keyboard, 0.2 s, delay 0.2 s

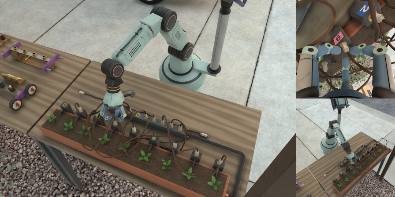R -187 924 653, -6 93 -36, -15 -37 -92, 24, tips 0 -21 133, 17 10 132, -17 10 132. Base. Camera 1908, -3 77 64, 100 3 0

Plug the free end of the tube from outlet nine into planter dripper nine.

> thumb 0 2 0
